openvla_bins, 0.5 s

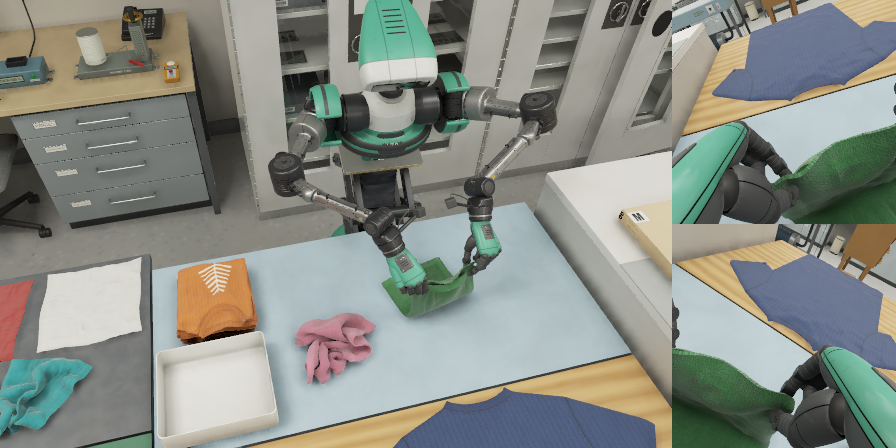R 217 166 1429, 27 57 77, 44 64 -63, 0, tips 16 39 123, 17 58 125, 7 45 63, -10 42 56, -22 42 51. L 356 121 1476, -26 76 59, -45 -64 63, 0, tips 16 -38 124, 16 -57 125, 7 -45 63, -10 -43 56, -22 -42 51. Base. Camera 2077, -1 -70 -71

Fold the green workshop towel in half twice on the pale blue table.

116 123 156 102 138 120 0 128 128 128 128 128 128 128 128 128 128 128 128 128 128 128 116 123 156 102 138 118 0 128 128 128 129 129 128 128 128 128 128 128 128 128 128 128 128 128 128
